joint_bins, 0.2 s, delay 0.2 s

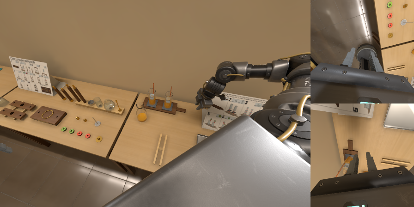R joints 71 82 -94 117 -60 -19 56, 379 -504 236, 19 0 -98, -88 43 -17, 24. L joints 113 50 -120 103 -75 11 -24, 505 394 383, 0 0 -100, 26 -96 0, 42. Torso joints 925. Base. Head -30 51. Camera 116 -38 835, 54 -31 -78, -50 -87 0

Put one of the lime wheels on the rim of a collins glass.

115 142 121 141 137 118 82 55 128 128 128 128 128 128 128 97 128 128 128 128 128 128
